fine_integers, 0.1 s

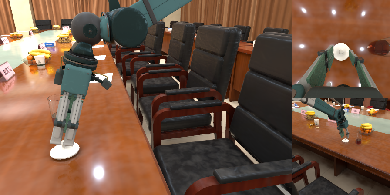R 224 -1217 852, 1 -33 -94, -100 -3 0, 60. Camera 825 -1094 1172, -91 20 -36, 22 98 -2
22448,-121677,85226,20668,-20094,3541,6036

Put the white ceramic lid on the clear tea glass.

22414,-121867,83826,20696,-20123,3504,6036
